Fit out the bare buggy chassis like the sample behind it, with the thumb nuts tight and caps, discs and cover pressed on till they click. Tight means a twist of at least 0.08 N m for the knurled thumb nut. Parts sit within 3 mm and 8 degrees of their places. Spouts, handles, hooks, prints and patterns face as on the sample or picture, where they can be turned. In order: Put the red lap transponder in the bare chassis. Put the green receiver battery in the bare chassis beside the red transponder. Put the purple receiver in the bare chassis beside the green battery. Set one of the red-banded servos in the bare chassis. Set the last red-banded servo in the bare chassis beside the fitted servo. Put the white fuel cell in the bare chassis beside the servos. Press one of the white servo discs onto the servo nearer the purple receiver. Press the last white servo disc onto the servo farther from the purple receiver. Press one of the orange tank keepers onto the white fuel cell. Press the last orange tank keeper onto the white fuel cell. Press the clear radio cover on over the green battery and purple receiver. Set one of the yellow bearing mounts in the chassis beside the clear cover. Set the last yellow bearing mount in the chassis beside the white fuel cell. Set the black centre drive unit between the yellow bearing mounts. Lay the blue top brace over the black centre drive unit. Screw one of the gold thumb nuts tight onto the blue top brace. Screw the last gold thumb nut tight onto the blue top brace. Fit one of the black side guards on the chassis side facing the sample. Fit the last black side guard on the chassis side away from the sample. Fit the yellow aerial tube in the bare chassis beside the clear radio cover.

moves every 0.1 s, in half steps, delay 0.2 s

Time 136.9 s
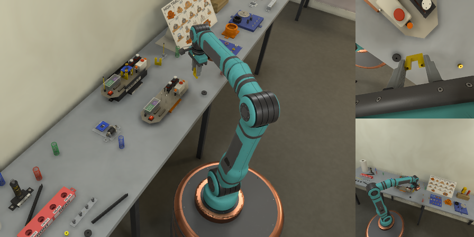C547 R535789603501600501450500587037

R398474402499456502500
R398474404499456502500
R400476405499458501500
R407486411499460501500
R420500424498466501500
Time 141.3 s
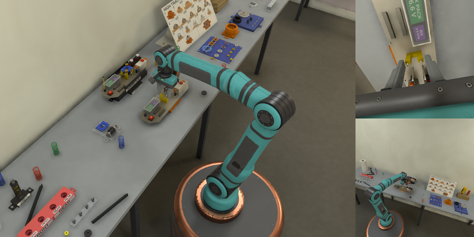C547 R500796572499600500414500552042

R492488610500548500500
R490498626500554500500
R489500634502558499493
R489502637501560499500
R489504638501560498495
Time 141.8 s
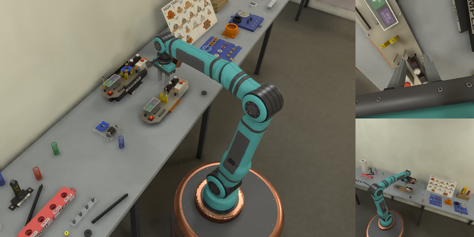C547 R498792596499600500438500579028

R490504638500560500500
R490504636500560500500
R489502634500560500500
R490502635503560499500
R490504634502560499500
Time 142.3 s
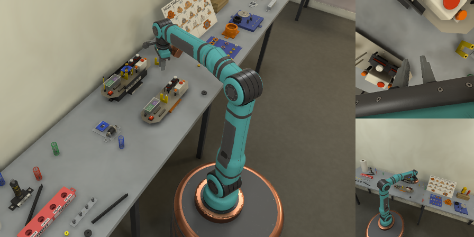C547 R495793622500600499473501596023

R489510624502556500500
R492516610502550500500
R493528578502536500500
R497536546
R500530518500508500500
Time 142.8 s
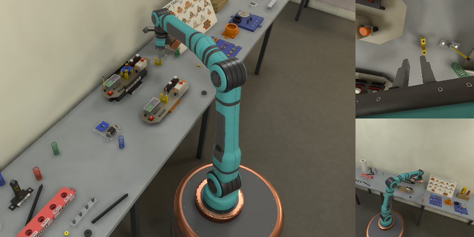C547 R493796647500600500512500599023

hold
R502504500
hold
hold
hold
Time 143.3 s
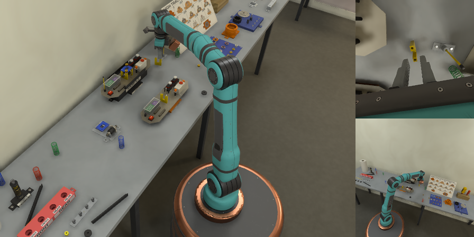C547 R493801650500600500515500599023

R502514498502502500500
R501530496
R501540496
R502538498
R502524498
hold
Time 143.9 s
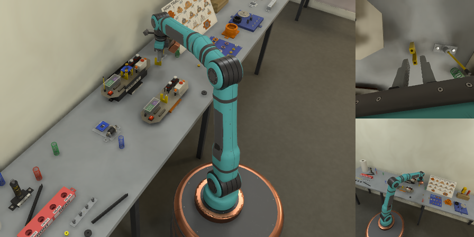C547 R493806650500600500516500599023

hold
R502498498500502500484
hold
hold
hold
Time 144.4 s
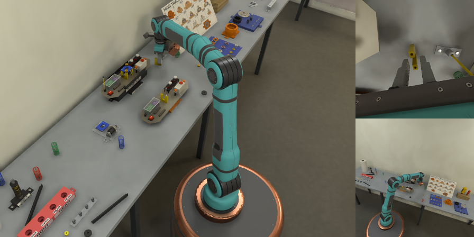C547 R493808650500600500516500599008

hold
R502498498500500502497
hold
hold
hold
R501480496
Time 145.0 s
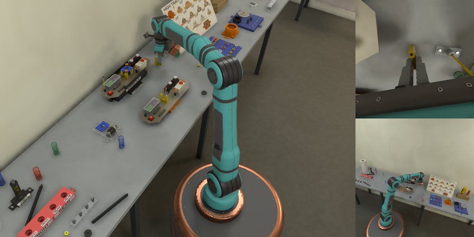C547 R493808650500600500517500599008

R503458491
R506428477500502500500
R511410456500506500500
R518410426500510500500
R523422402500514500500
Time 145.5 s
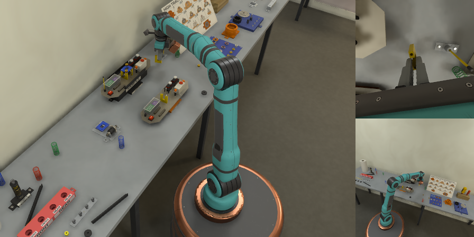C547 R494797646500600500519500598008

R526446385500516500500
R528464375500518500500
R528478370500518500500
R528486366500520500500
R528490366498520501500
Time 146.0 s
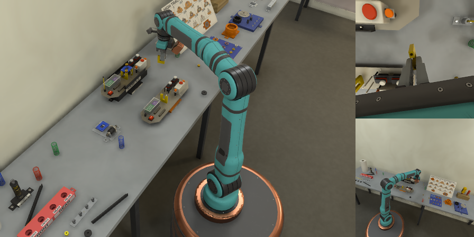C547 R498788624500600501529499596008

R529492366498520501500
R530492367498518501500
R529492368500518500500
R528492373500518500500
R525494383500516500500
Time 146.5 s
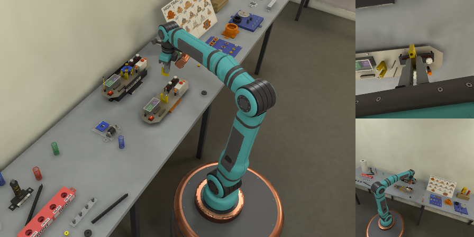C547 R504787594500600501544499590008

R520500410497514499500
R515506438
R508508468
hold
hold
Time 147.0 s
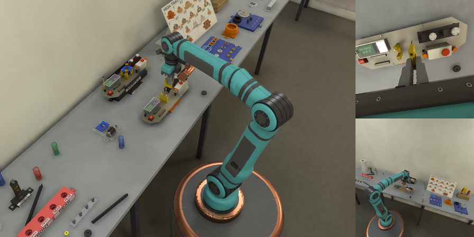C547 R507788579500600500550500587008

hold
R502500499
R502502499
R502506499501500502500
R502510499
R502514499
R502514499
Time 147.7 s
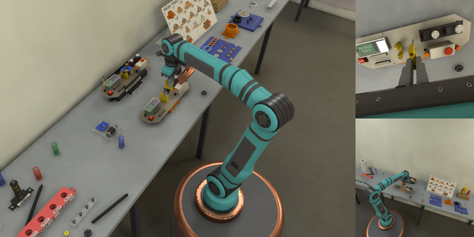C547 R507789579500600500550500587008

R502510499
hold
hold
hold
R502514499
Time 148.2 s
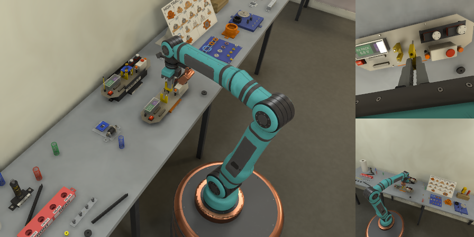C547 R508791579500600500550500587008

R502532499
R502548499
R502556499
R502548499
R502538496
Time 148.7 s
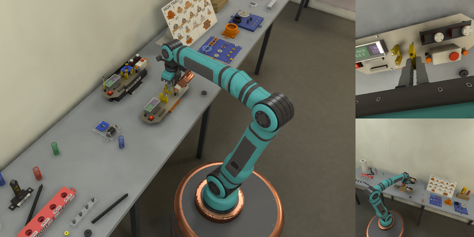C547 R507798579500600500550500587008

hold
R502508499
R502502499
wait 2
R502500499500500500506
hold
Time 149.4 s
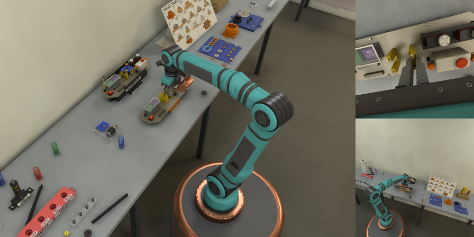C547 R508803579500600500550500587008

hold
hold
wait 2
R502480499
R501462497
R496440493500496500500
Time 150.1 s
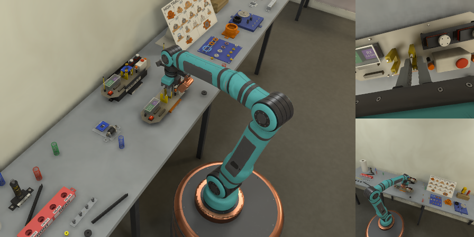C547 R508803579500600500550500587014

R487430485500490500500
R464442465500474500500
R440462444500458500526
R422486425500444500500
R410498417500438500500
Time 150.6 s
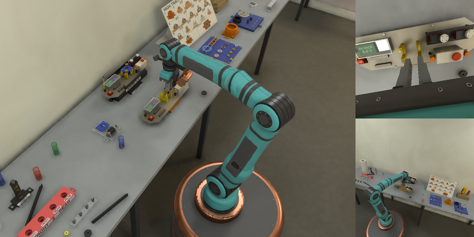C547 R502792574500600500539500592026

R405506411500434500500
R403510410498434500500
R403512408498432502500
R403512410498432502500
R403510408500432502500
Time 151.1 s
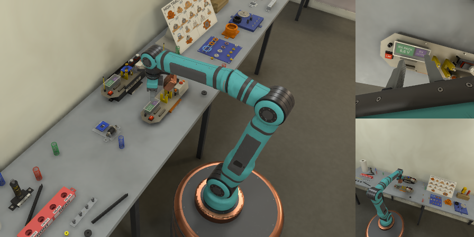C547 R483792556501600500494500600040

R403510410500432502500
R402510408499432502500
R403512409497432501500
R401512410498432499500
R403512410498434499500
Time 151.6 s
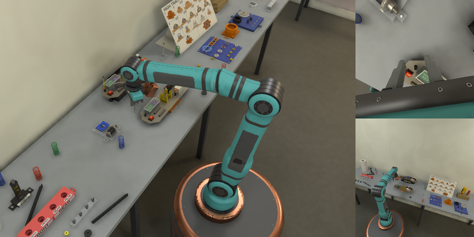C547 R463795538500600501448499585040

R408512416499436502500
R417512421499442501500
R439518442499456501500
R461524462498472501500
R481520482
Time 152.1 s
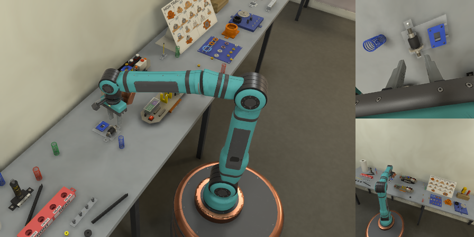C547 R444798521501600500417500555040

hold
hold
hold
hold
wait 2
R503498501
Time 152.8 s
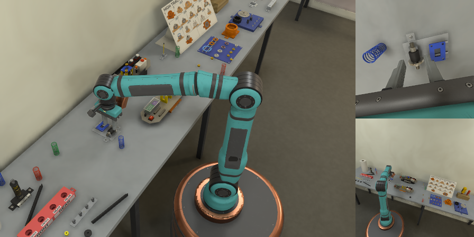C547 R442801519500600500414500551040

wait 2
R503510501500498500500
R504522500
R504538500
R503544501
R503542501
R502532499
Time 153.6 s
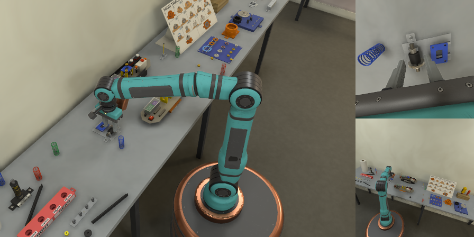C547 R442806519500600500413500550040

R502520499
hold
hold
R502498499501500502481
hold
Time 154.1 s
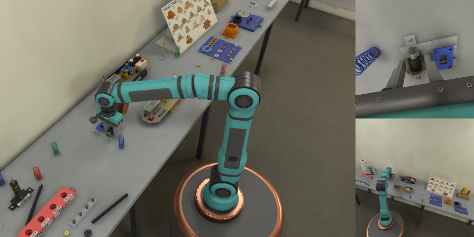C547 R442811519500600500413500550040

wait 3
R503496501500500500494
hold
hold
R502498499
R502496499500500500492
R502482499
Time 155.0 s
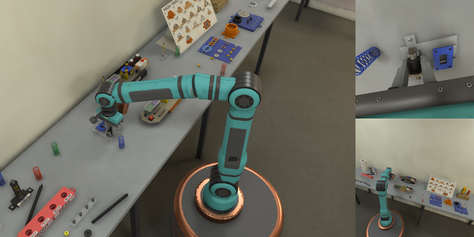C547 R442811519500600500413499550024

R502466499
R502448499
R504438502
R514422513
R529412527
R553418548
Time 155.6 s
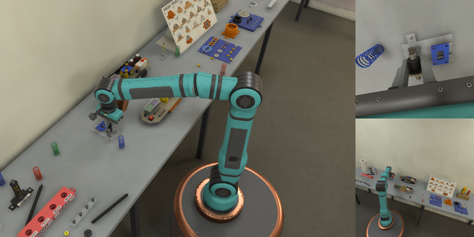C547 R442802519500600500413499550024

R576434567
R591456582
R597474589
R600486590
R601492592
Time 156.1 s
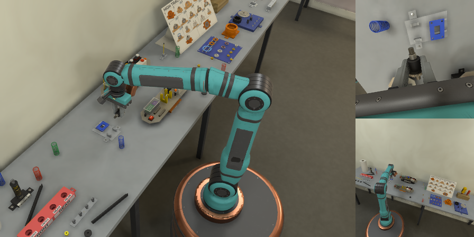C547 R455789531499600500413499550024

R601492592
R603494591
R601494592
R603494591
R602494594
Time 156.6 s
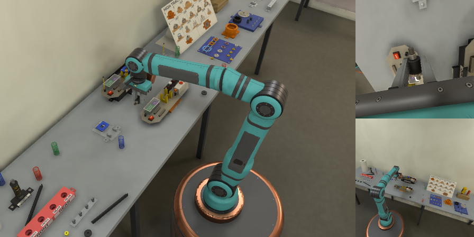C547 R475787550499600499413499550024

R601492592
R595494586
R585500576501502497500
R562516556
R541528534
